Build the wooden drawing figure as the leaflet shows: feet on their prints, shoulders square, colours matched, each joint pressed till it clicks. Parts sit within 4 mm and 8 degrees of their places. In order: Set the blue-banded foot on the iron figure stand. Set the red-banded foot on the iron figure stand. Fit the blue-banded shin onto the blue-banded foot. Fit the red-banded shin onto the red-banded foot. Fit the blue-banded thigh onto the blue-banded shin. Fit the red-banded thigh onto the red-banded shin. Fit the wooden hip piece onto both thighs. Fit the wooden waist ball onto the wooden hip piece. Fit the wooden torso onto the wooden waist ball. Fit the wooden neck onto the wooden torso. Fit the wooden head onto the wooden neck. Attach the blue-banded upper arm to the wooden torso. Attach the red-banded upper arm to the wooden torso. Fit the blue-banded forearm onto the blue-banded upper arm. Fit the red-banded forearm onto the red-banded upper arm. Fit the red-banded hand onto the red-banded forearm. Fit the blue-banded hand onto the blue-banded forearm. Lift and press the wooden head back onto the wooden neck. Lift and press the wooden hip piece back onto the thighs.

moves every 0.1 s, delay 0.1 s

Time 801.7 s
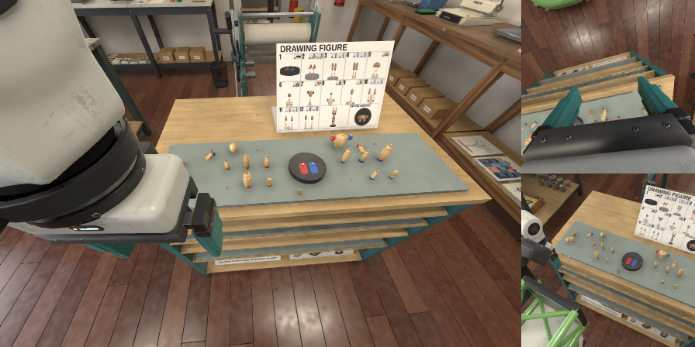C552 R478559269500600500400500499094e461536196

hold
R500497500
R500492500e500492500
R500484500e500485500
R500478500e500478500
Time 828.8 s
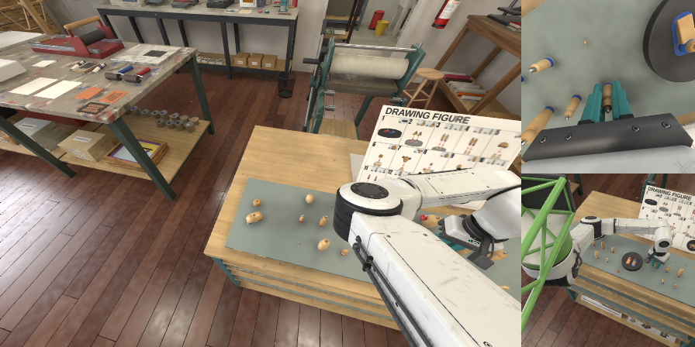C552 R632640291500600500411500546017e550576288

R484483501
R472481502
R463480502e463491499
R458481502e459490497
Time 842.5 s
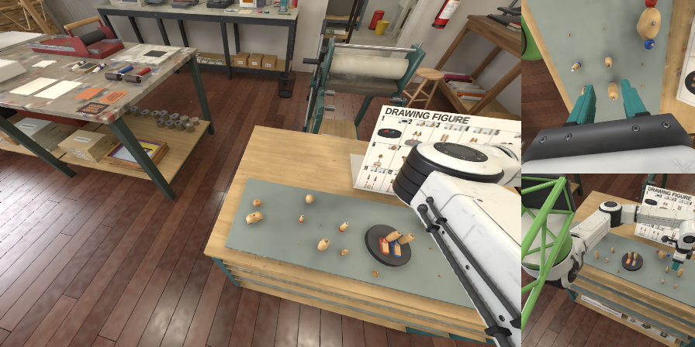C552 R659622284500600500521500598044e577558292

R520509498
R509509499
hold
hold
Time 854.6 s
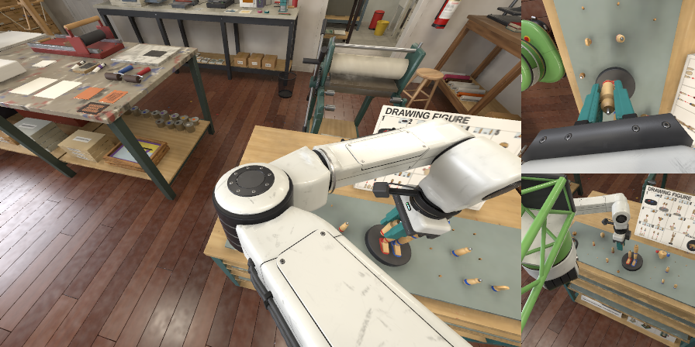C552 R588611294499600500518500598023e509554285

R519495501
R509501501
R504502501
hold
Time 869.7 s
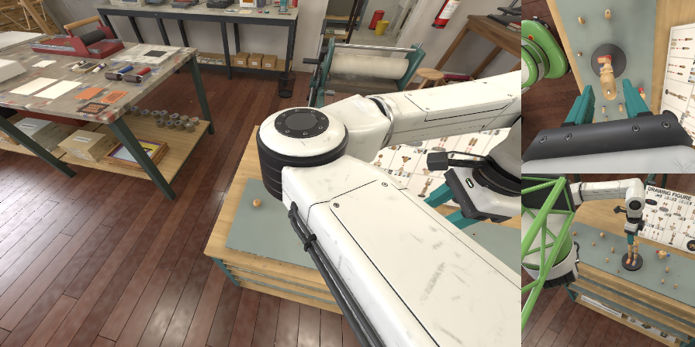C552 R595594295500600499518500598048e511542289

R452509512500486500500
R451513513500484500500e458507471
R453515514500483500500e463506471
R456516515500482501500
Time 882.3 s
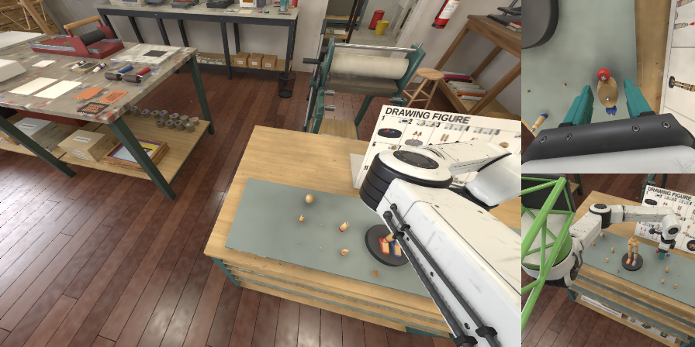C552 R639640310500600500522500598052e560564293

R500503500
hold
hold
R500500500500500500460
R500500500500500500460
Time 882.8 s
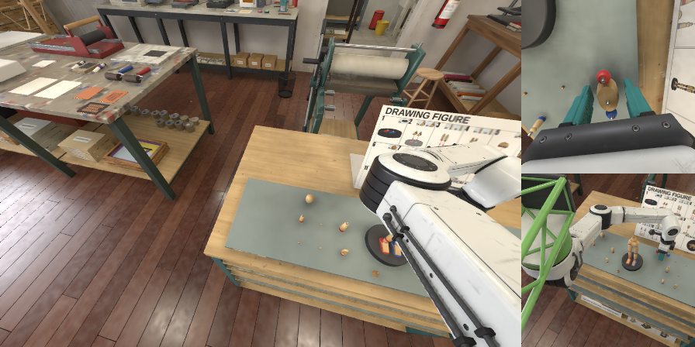C552 R639641310500600500522500597052e561564293

R500500500500500500460
R500499500500500500460
R500499500500500500460
hold
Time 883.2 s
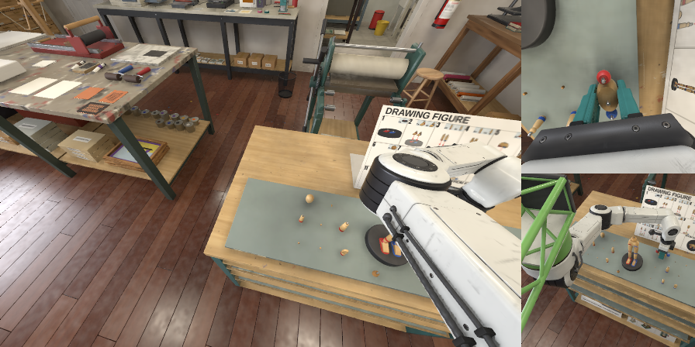C552 R639641310500600500522500597030e561564293

R500498500
R500492500
R499484499e497489504
R494473497e491483506
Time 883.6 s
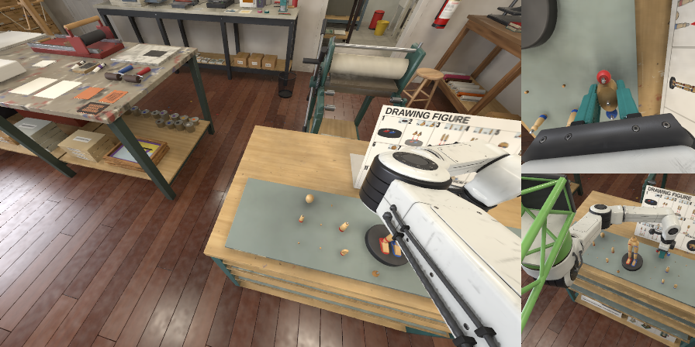C552 R639637310500600500522500597030e560562294

R489464495
R482458493
R477456490
R474456489e471477505
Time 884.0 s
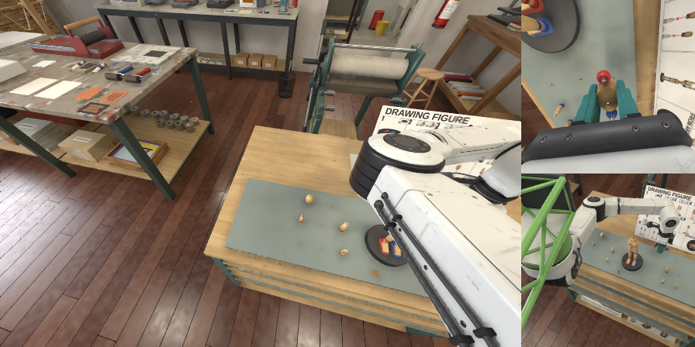C552 R632621307500600501522499597030e551555296

R474456489
R474455489
R475455489
R475455490e475477499
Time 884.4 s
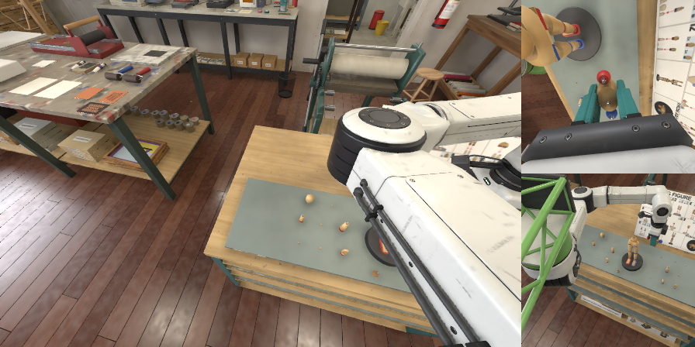C552 R621602303500600501522499598030e539545297

R475455490e475476498
R472458488e473478496
R468464486e472481494
R468473487e469485492
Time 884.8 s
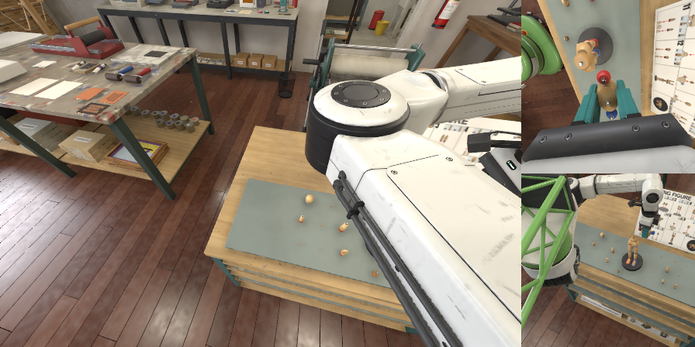C552 R609585298500600501522499597030e527536295

R471482488
R480492491
R488502495
R495503498
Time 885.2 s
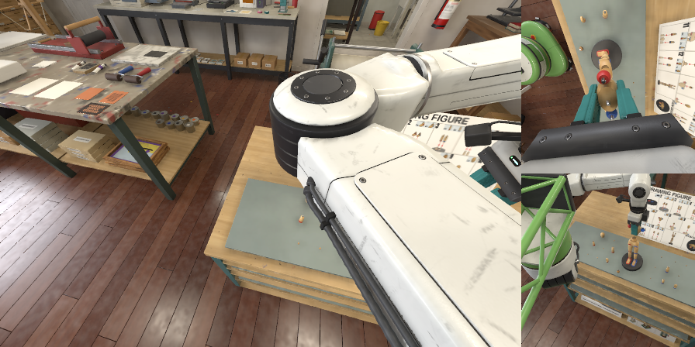C552 R600581294500600500522500597030e519535293

R498501499
hold
hold
R499505500
R499510500
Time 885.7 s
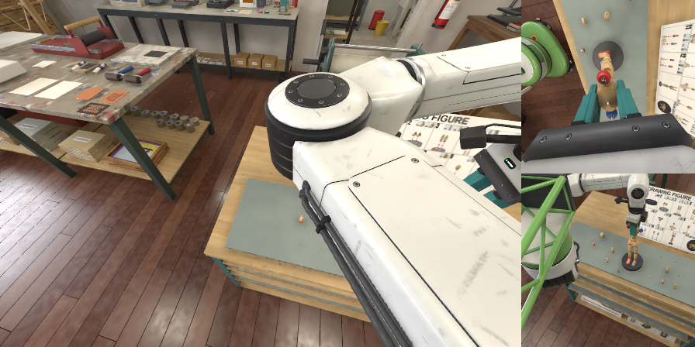C552 R600582294500600500522500597030e518535292

R499511500500501499500
R500508500
R500507500500500500500
R501506500
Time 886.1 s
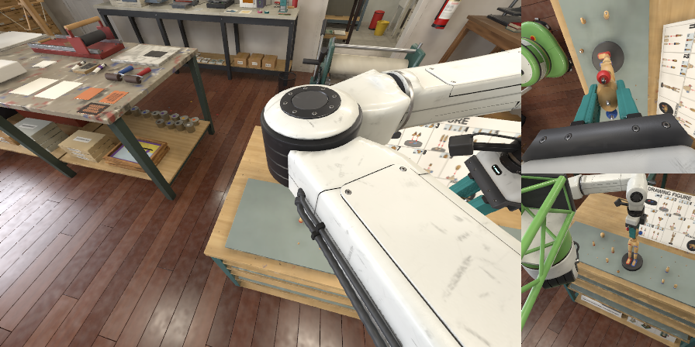C552 R599586294501600500523500597030e517538292

R500506500
R500505500
hold
hold
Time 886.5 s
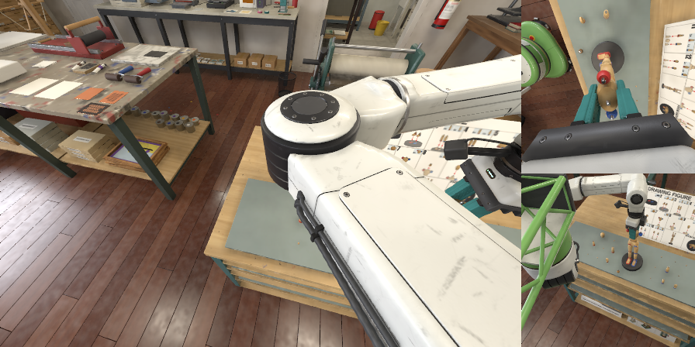C552 R600588294500600500523500597030e517539292

hold
R500501500
R500498500
hold
hold
R500498500500500500514
R500498500500500500511
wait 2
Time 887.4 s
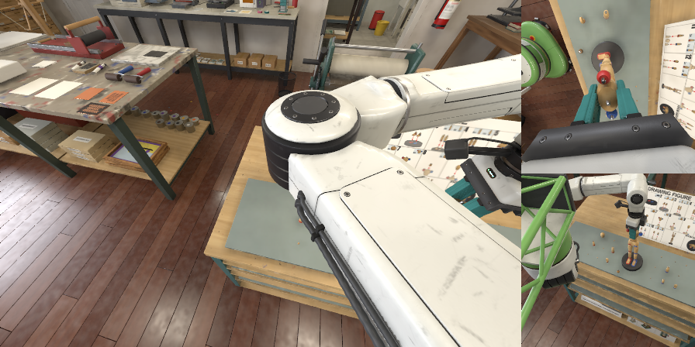C552 R600588294500600500523500597034e517539292

hold
hold
R500496500
R500489500
R499480499
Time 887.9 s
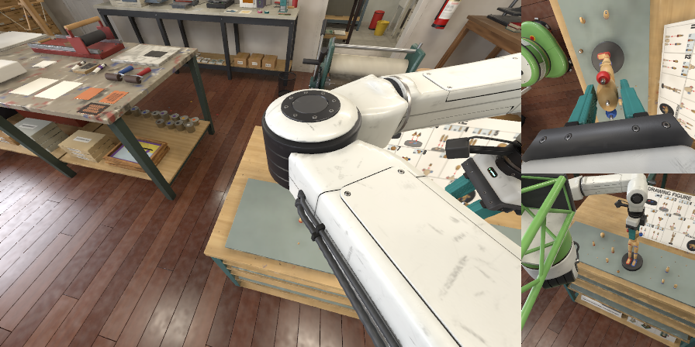C552 R600586294500600500523500597041e518538292

R498474497
R493475491500500499500e492483498
R485481482500500498500e480477491
R479492475499500497500e470483486
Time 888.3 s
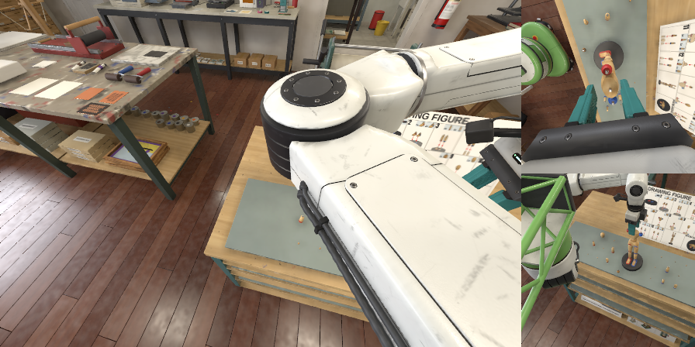C552 R597576291501600500523499597041e514530290

R478506473498500496500e468502484
R481522476498500494500
R487537481498500493500
R492546486498500493500e476541481
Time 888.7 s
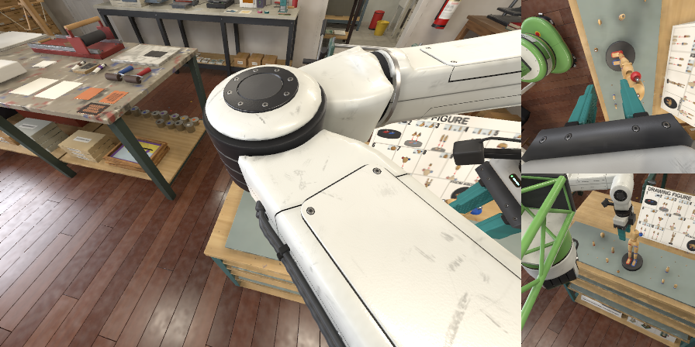C552 R589581281509600499523499597041e501538283

R495550489498500493500e481539480
R496551492498500494500
R497551493498500494500
R497551494499500494500
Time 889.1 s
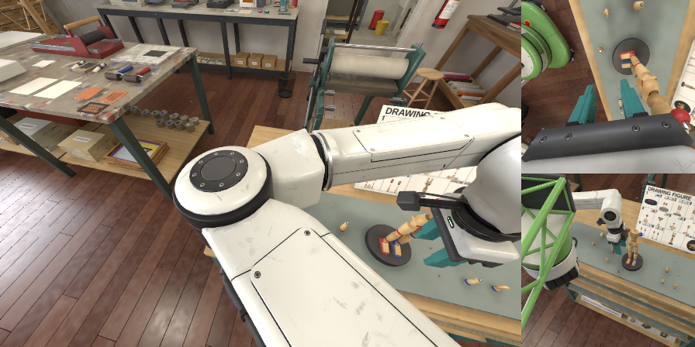C552 R587602277518598496523500597041e493554274

R496551494499500495500
R496550495499500496500
R497547495e495523481
R498540497
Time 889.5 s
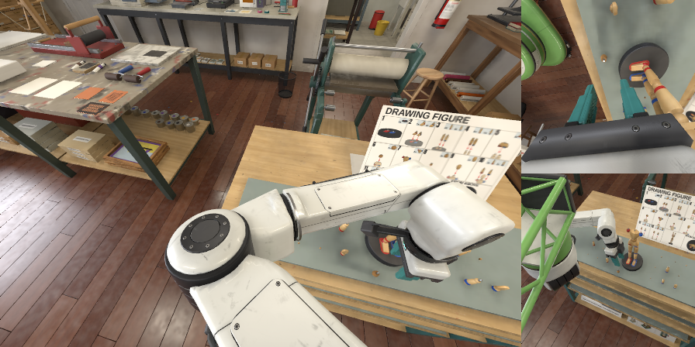C552 R585624274525597494523500597041e489568263

R499529498
R500517499
R500507500
hold
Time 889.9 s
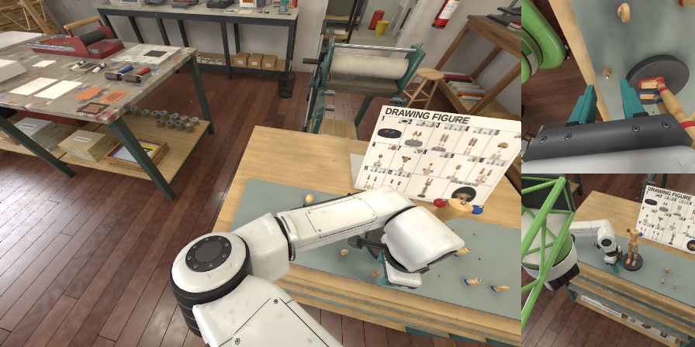C552 R585635273525597494523500597041e490572261

hold
R500499500
R500503500
R500509500
R500514500
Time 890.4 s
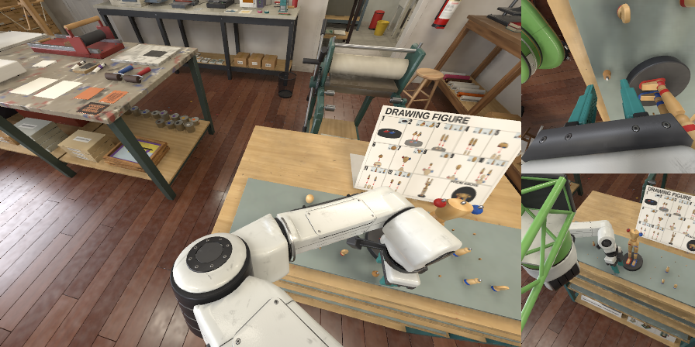C552 R585637274525597494523500597041e490573261

R500516500
R499514500
R500511500
R500507500
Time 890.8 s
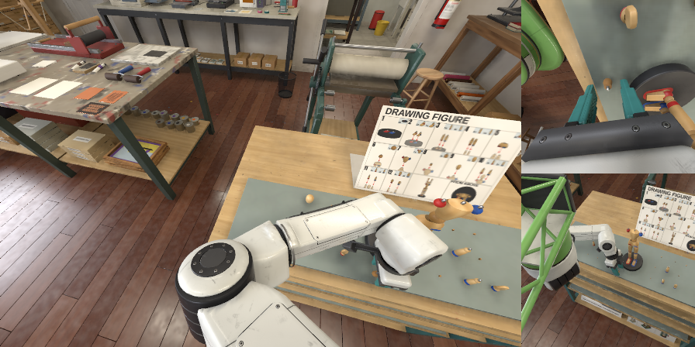C552 R585643274525597494523500597041e490575259

hold
hold
hold
R500499500500501500460
hold
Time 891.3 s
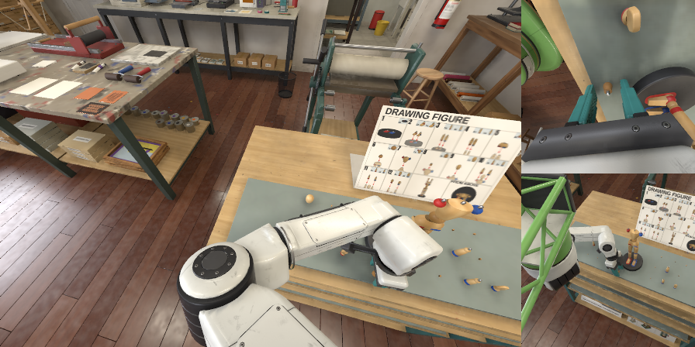C552 R585644274525597494523500597041e490576259

R500500500500500500500
hold
hold
hold
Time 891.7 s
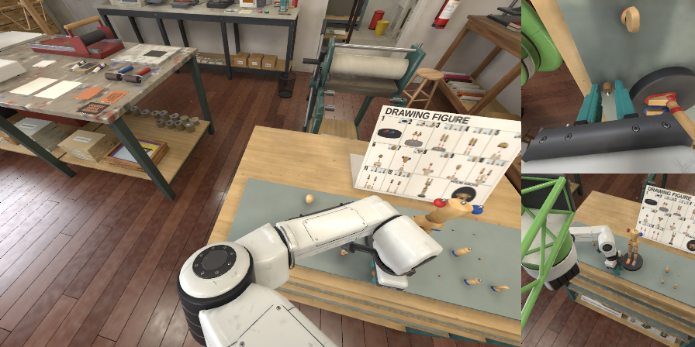C552 R585644274525597494523500597016e490576259

hold
hold
R500495500
R500487500
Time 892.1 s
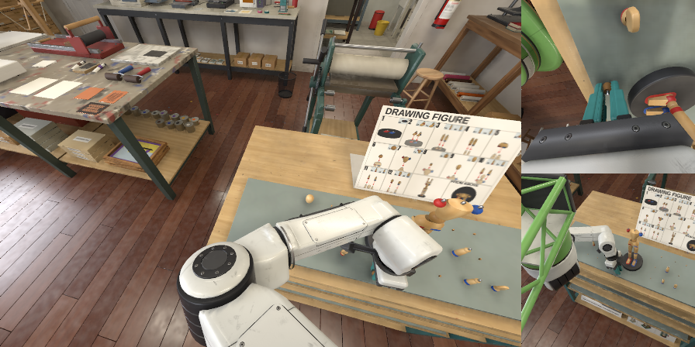C552 R585644274525597494523500597013e490575259

R501476500
R502464501
R502454502
R503448503
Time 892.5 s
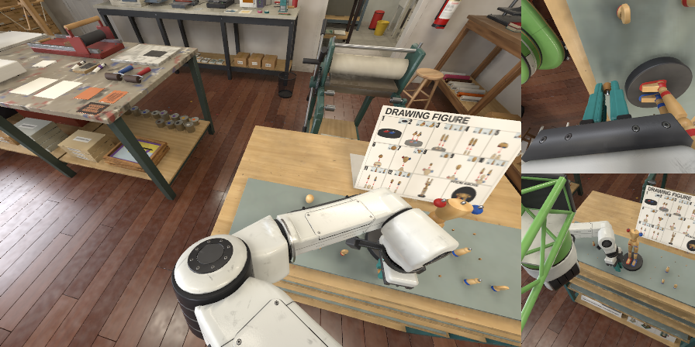C552 R585632274525597494523500597013e490569263

R505446504
R506446505e505471520
R506446506e506469520
R507446506e508469519
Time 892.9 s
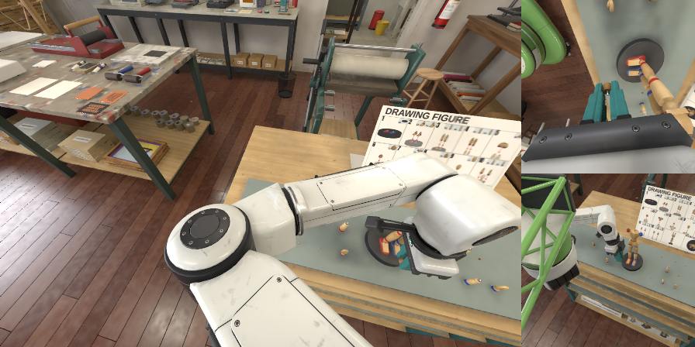C552 R587609276525597494523500597013e491557271

R509446507e509469519
R510446509e512468519
R512449514e516469519
R516453520e518469519
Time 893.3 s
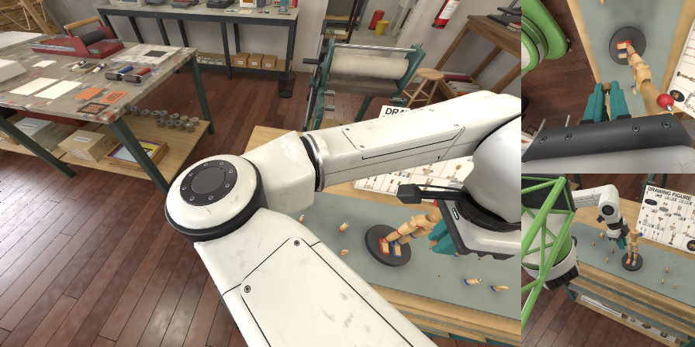C552 R591586279525597494523500597013e496544279

R519461525
R520472528
R517484525
R511496517
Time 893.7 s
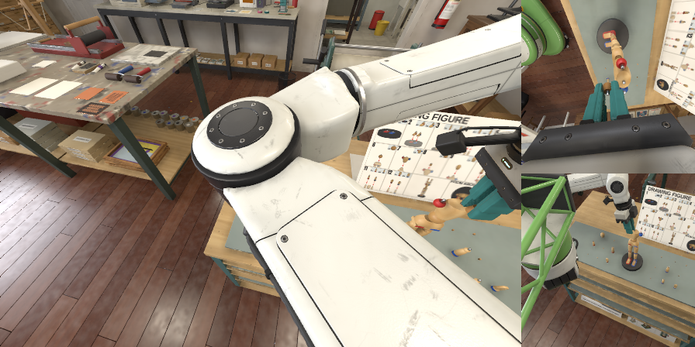C552 R598572290525597493523501597013e505536286

R506502509
hold
hold
hold
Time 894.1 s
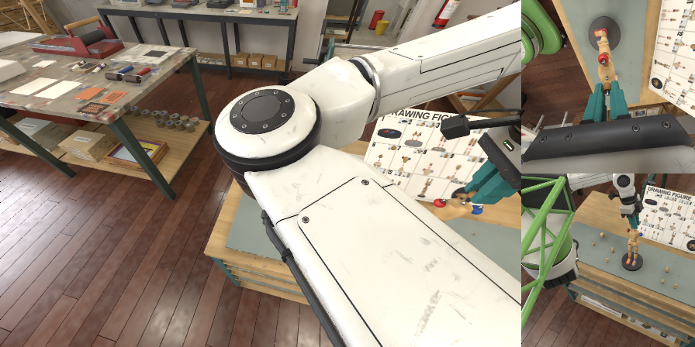C552 R601572293525597494523500597013e507536287

hold
R501506499
R502511499
R501511499
R500508500
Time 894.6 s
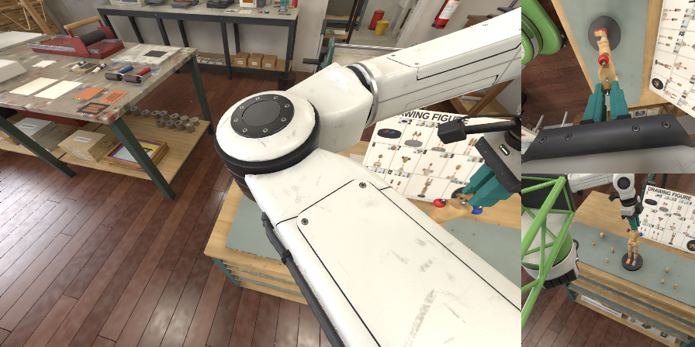C552 R601575293525597494523500597013e507538287

R500507500
R500506500
R500506500e498501499
R501505500
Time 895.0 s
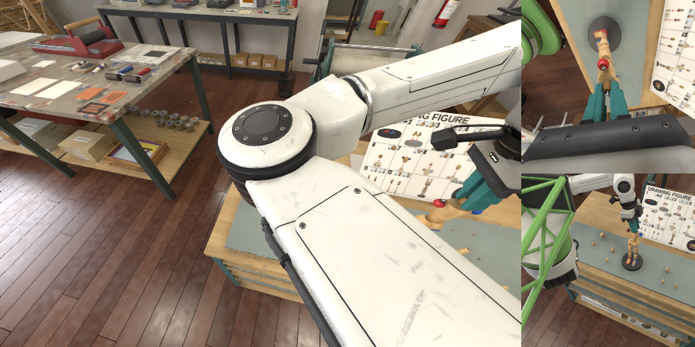C552 R601578293525597494523500597013e506540286

R500503500500500500500
R500503500
hold
hold
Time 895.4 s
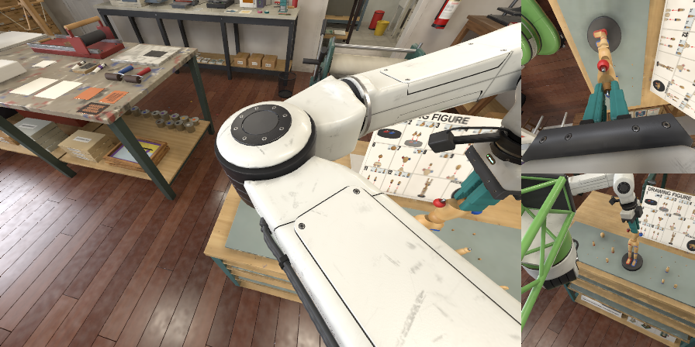C552 R601578293525597494523500597013e506540286

R500501500
R500498500
hold
hold
R500498499500500500534
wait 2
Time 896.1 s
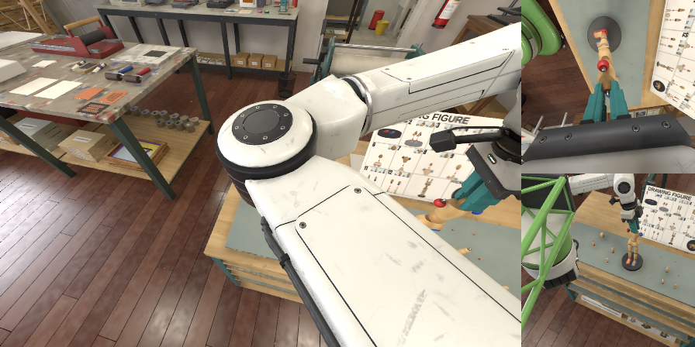C552 R601578293525597494523500597013e507539286

hold
hold
hold
hold
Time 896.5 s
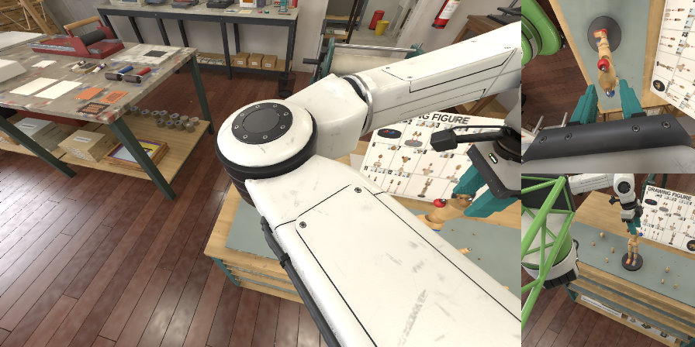C552 R601578293525597494523500597047e507539286

hold
R500496500
R500489500
R496487501
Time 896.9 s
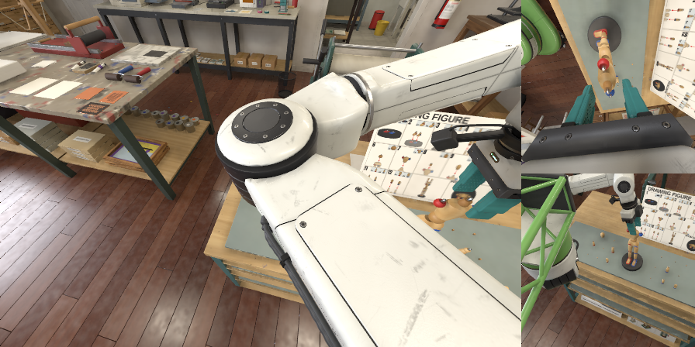C552 R601576293525597494523500597047e507538287

R490494502500499500500
R480505504500497501500
R470517506500495502500e475508483
R464525509501493502500e471512478
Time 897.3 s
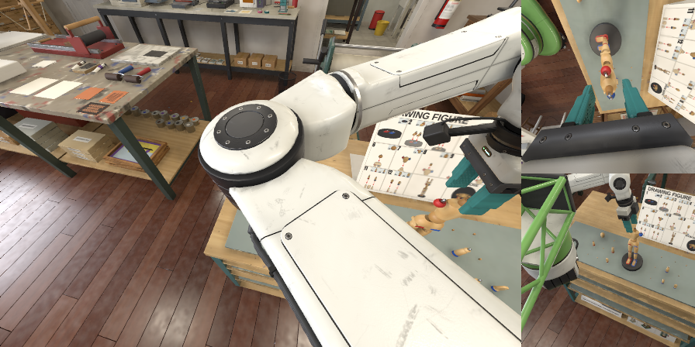C552 R593578295524597495519501598047e500539282

R461531512501491502500e471515475
R462534515500489503500
R464536519500487505500
R469537522500485506500
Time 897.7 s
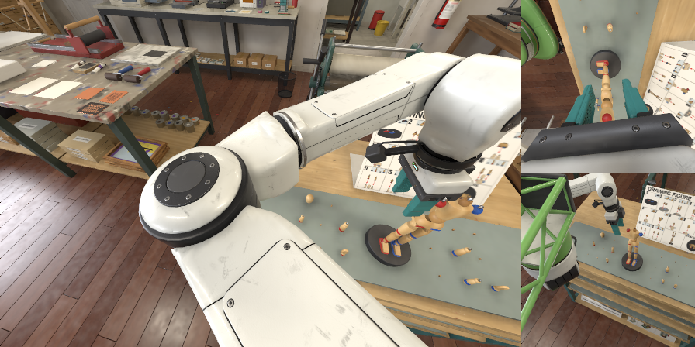C552 R577592301520598499504501600047e489546272

R475535523500483506500
R479532524500483506500
R480530524500483506500e503505501
R478530524499482506500e504505502
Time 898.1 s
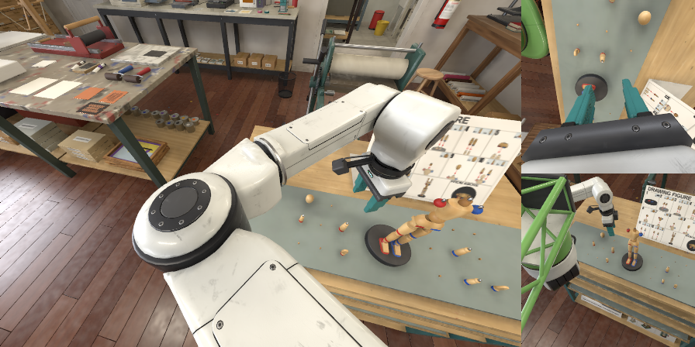C552 R567606312511599502479500598047e488550270

R475529525498482506500e503506501
R472530526498483506500e502507500
R470532528499485505500
R472533528499488504500
